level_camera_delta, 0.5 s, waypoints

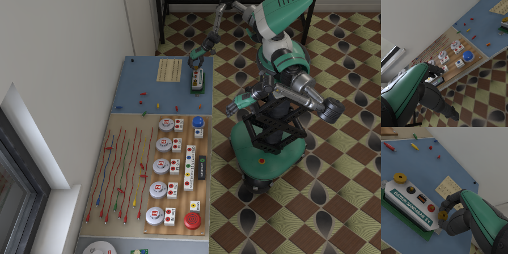R -17 1496 1722, -1 100 0, -99 -1 -11, 16, tips 12 32 123, 25 62 124, 7 65 125, -10 43 56, -22 42 51. L 192 1318 1191, 0 100 0, 100 0 -5, 96, tips 15 12 123, 21 -106 124, 4 -106 125, -13 -107 122, -28 -104 102. Base. Camera 1563, -3 77 64, 100 4 0

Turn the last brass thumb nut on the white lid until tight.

R499500502500515500485t509529488i496487495m499482492r500500500l501499501 L500500501 B500500500
